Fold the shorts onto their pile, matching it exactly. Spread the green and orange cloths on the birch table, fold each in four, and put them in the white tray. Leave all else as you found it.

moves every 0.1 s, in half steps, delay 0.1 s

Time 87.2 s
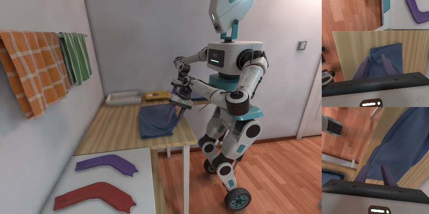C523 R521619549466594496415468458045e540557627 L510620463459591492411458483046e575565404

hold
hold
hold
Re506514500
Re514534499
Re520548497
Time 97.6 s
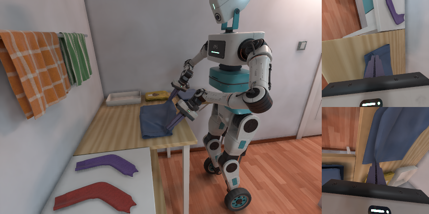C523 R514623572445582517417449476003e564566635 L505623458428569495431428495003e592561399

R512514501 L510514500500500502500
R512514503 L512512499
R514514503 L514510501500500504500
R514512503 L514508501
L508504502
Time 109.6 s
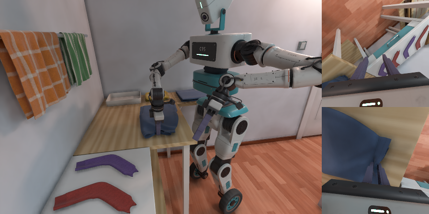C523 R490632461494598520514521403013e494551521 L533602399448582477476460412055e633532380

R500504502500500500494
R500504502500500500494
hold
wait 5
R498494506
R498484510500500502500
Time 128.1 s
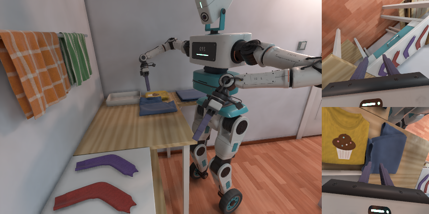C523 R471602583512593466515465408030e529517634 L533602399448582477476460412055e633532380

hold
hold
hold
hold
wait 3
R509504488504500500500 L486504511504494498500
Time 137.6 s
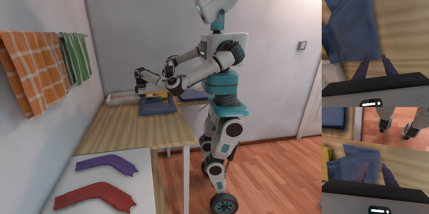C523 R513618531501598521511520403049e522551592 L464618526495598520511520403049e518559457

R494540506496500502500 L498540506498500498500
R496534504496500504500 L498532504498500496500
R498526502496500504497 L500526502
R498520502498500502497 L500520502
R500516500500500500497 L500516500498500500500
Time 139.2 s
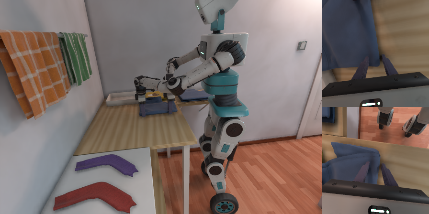C523 R512631533498598518511518402046e524555594 L463631527498598518511518402049e519561464

R498502508504500500483 L500500508504500500480
R500500506506500502500 L500500506506500502500
R500500506508500502500 L500500508508502502500
hold
hold
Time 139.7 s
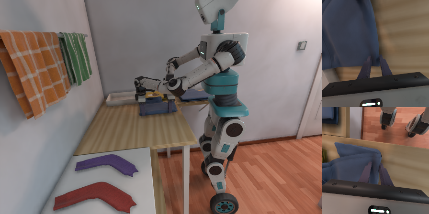C523 R512631535497597523510523403029e524554593 L463631529497597523510523403029e520563462

hold
hold
R500502504504500500495 L498500504504500500495
R498502506508500500490 L498500506508500500490
R498500506510500502500 L500502506510500502500
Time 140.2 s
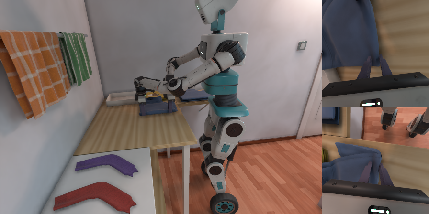C523 R512631535497597525510525404029e524554592 L463631530497597525510525404029e520563462

R498500506512500501490 L500502506512500501490
R500500506512500501500 L500502504512500501500
R500500504510500502490 L498500504512500501490
R500502504508500502490 L498500504508500500490
R500502502506500500490 L500504502504500500494
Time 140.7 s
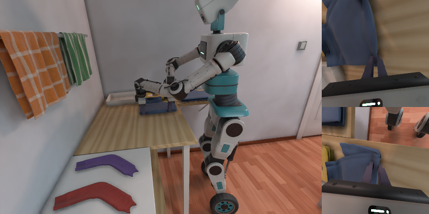C523 R512631537496594535510535407020e522554587 L463631531496594535510535407012e522566458

R500502502502500500493 L500504502502500500494
R500504502500500500494
R500506502500500498495
R500506502500500498495
R500508502498502500495
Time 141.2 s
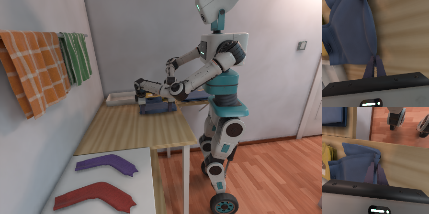C523 R512630537495593538510538408011e522554585 L463630531496593537509538408008e522567457

hold
R500508502500500498500
hold
hold
hold
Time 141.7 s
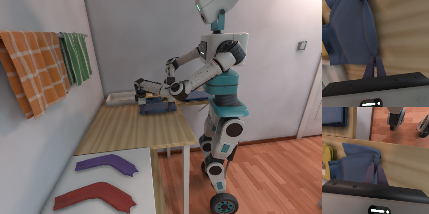C523 R511630537496592538510538408011e522554585 L463630531496593538509538408008e522567457

hold
R502488498496500500500e490476504 L500490494498498500500
R502468494e484458503 L500470492496498500500
R500458492496498498500e486460503 L498458490496498500500
R500456492e488462503 L498454492496498500500
R500456494498500498500e486454499 L500456492
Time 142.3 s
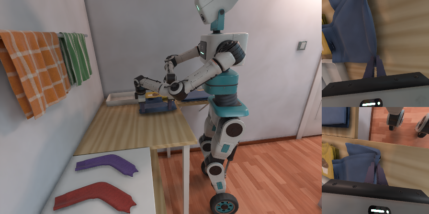C523 R512624536495593536511536407009e520547585 L463624530495593536510536407008e521565455

R498456494498500498500e488456501 L498456492498498498500
R498458496496498498500e492462506 L498458492496498498500
R496458498e492456506 L498458494
R496458498498500500500e494462504 L498458496498500500500
R498460496498498500500e496470502 L496460494498498498500
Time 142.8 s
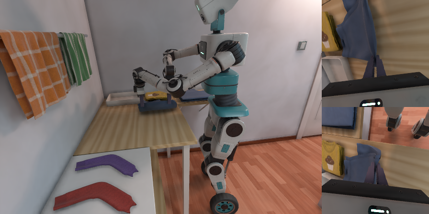C523 R511612535496594533512533406009e517535586 L462612528496594533512533406008e518561454

R496462498498498498500 L496460496496498498500
R496462500498498498500e498468508 L496462498498498500500
R494462502502494500500e496450498 L494462498502494502500
R492462506506490502500e498454494 L494464498504490502500e494488490
R490462510506490502500e500456498 L492462500506488502500e496488494
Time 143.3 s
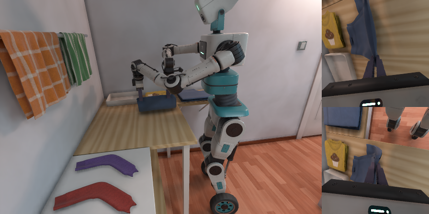C523 R510601534495595531515532406009e516525587 L461601527495595532515532406008e516556454

R487462515506490502500e502448500 L488460505506488502500e498486494
R487464521508488502500e504456504 L490466504506488502500
R485462523508488502500e504466510 L488462503506488502500
R483462525506488502500e507462512 L488462503506490502500
R481464525506488502500e509454512 L486462505508490502500
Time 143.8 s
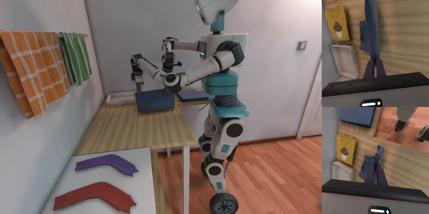C523 R506591539489593536524538411009e516514588 L458591528490593536525537410008e514553452

R483466527508490502500e511458512 L488468503508488502500
R483466527508490502500 L488466503506488504500
R483466527506488502500 L490466502506488504500
R483466527506488502500 L490466502506488502500
R483468525508488502500e510468510 L492468500506488502500
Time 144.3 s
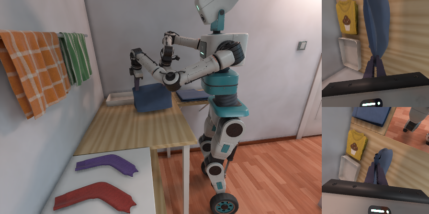C523 R501581546483590540533543416009e519504592 L455581529483590540533543416008e514551452

R485470521508490502500e514456503 L494470500506488502500
R492482510e510470500 L498482500504492502500
R498494502502498500500
hold
R500500500
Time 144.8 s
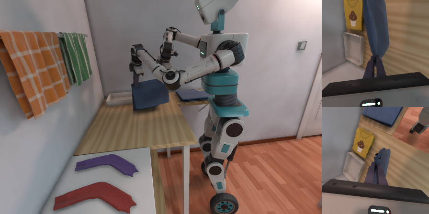C523 R498575550480588542539547421009e522497594 L454575529479588542539547421008e513550451

hold
hold
hold
hold
hold
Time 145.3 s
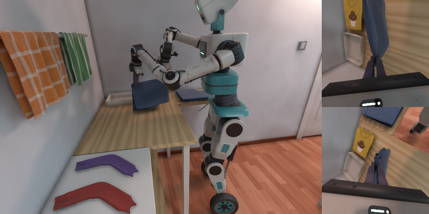C523 R498576550479588542539547421009e522497594 L454575529479588542539547421008e513550451

hold
hold
hold
hold
hold
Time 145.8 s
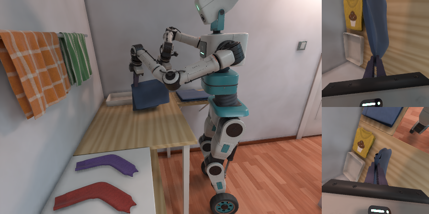C523 R498576550479588542539547421009e522497594 L454576529479588542539547421008e513550451

hold
hold
hold
hold
R494486506504492504500 L498486500504492504500
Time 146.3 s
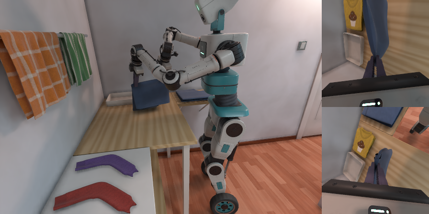C523 R498576550479588542539547421009e522497594 L454575529479588542539547421008e513550451

R487472515506484506500 L498474498508484506500
R485468517506480506500 L500470498508480508500
R485470517508480508500 L500470498508480508500
R485470515508482508500 L500470496508482508500
R485472515508482508500 L502470492508482508500
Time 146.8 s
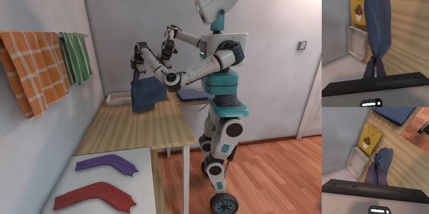C523 R495569554469585543547553429009e524493597 L454569529469585543546553429008e514551449

R485472515508482508500 L504472492506480506500
R485472515508482508500 L506472494506480506500
R487472515508482508500 L508472492508482508500
R487472513508482508500 L507474488508482508500
R484472511508482508500 L507474488508482508500
